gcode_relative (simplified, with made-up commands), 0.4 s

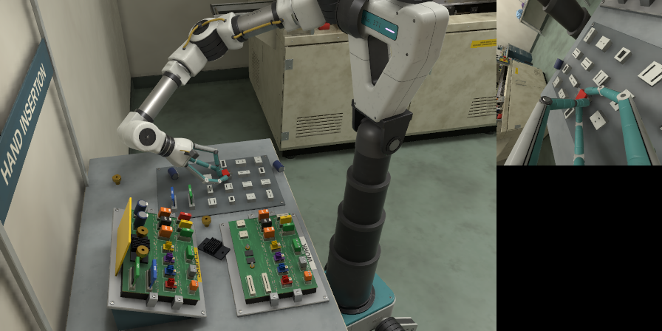R 342 -257 30, -76 6 -64, 64 -5 -77, 27, tips 0 17 188, 18 9 200, -19 11 201. Base. Camera 758 748 892, -35 -71 -61, -89 45 -1

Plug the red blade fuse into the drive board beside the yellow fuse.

G91 G1 X-0.7 Y-0.2 Z5.7 A0.0 B0.0 C0.0 S11.7
